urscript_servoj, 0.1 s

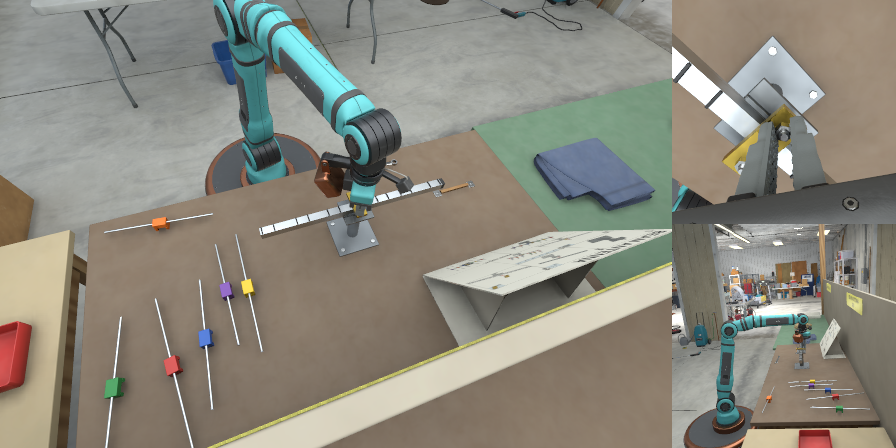R joints -8 6 87 0 87 135, 716 92 166, 0 0 -100, 80 -60 0, 12. Camera 1066 -164 788, -46 25 -85, 44 90 3
servoj([-0.1400, 0.1054, 1.5175, -0.0010, 1.5111, 2.3585])
rq_move(226)

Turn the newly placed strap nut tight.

servoj([-0.1398, 0.1055, 1.5163, -0.0006, 1.5127, 2.3721])
rq_move(255)
